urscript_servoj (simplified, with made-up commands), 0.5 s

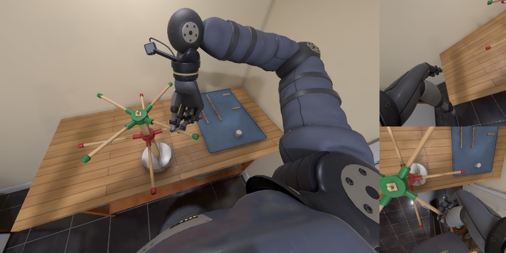R joints 99 44 -76 119 121 -99 136, 339 -87 342, -52 59 -62, 29 -56 -78, 6, tips 14 36 125, 22 57 125, 4 56 124, -10 40 66, -22 39 60. L joints 75 105 -51 127 93 -74 26, 380 420 355, 0 0 -100, -100 0 0, 96, tips 15 12 123, 21 -106 124, 4 -106 125, -13 -107 122, -28 -104 102. Torso joints 722. Base. Camera 119 -32 627, 56 -26 -78, -42 -91 0
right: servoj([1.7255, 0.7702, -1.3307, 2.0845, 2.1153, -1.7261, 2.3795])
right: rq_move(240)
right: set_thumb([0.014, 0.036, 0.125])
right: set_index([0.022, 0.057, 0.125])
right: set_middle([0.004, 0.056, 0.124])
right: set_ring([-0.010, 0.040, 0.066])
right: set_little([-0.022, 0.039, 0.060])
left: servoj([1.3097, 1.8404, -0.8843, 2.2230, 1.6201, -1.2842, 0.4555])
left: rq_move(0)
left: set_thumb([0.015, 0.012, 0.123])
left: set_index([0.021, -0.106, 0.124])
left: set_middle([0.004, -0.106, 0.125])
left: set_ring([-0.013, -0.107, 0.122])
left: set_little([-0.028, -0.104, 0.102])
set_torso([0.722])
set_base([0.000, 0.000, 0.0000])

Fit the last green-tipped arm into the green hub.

right: servoj([1.7135, 0.7112, -1.3472, 2.0123, 2.0814, -1.7247, 2.3588])
right: rq_move(255)
right: set_thumb([0.014, 0.044, 0.123])
right: set_index([0.021, 0.054, 0.124])
right: set_middle([0.004, 0.052, 0.123])
right: set_little([-0.021, 0.039, 0.059])
set_base([0.000, 0.000, -0.0001])
